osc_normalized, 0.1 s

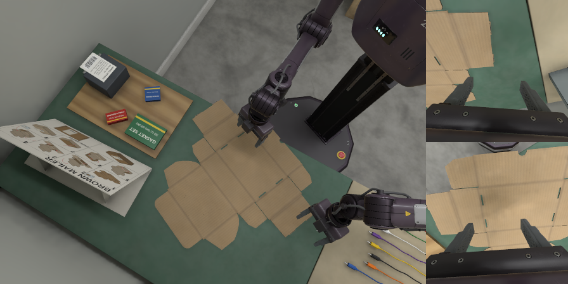R 467 -95 926, 13 3 -99, 0 100 3, 85. L 516 265 919, 40 -2 -92, 14 99 4, 85. Base. Camera 812 96 1974, -21 -22 -95, -79 61 3

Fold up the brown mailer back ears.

[0.130, -0.074, -0.064, 0.010, -0.048, -0.012, -0.55, 0.092, -0.109, -0.066, -0.003, -0.085, -0.013, -0.55, 0.000, 0.000, 0.000]
